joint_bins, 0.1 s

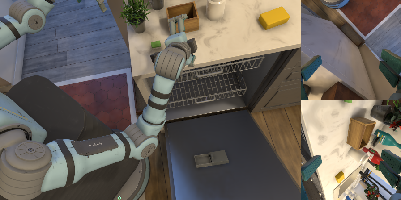R joints 36 18 102 35 -86 54, 579 -226 1027, 74 30 -61, 36 59 72, 120. L joints 69 0 46 0 -115 0, 553 212 980, 0 0 -100, 0 100 0, 120. Torso joints 349. Camera 205 -493 1640, 20 35 -91, 60 -78 -17

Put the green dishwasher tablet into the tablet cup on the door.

134 116 123 116 114 126 255 128 128 128 128 128 128 255 128
